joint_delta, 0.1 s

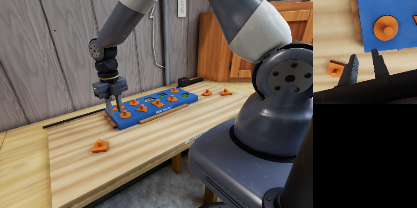R joints -31 45 84 0 51 20, 471 246 101, 0 0 -100, 19 -98 0, 28. Torso joints 474. Base. Camera -75 392 372, 78 -47 -42, -54 -84 -6

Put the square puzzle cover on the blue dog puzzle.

R442499507502494557500 B500500500
